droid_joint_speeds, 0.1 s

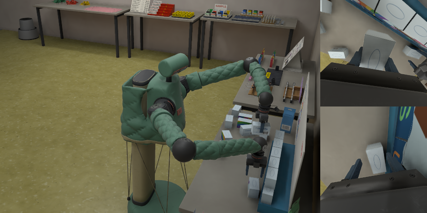R joints 112 60 -118 113 -84 77 -46, 709 -353 107, 0 0 -100, 99 10 0, 72. L joints 111 22 -100 103 -72 84 90, 704 -72 262, 0 0 -100, 20 -98 0, 54. Torso joints 603. Base. Camera 679 -1992 1334, -29 84 -46, 94 33 1

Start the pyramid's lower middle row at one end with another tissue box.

[0.01, 0.00, 0.00, 0.00, 0.01, 0.01, -0.01, 0.35, 0.17, 0.09, -0.29, -0.20, 0.19, -0.16, 1.26, 0.52, -0.008, 0.000, 0.000, 0.00]
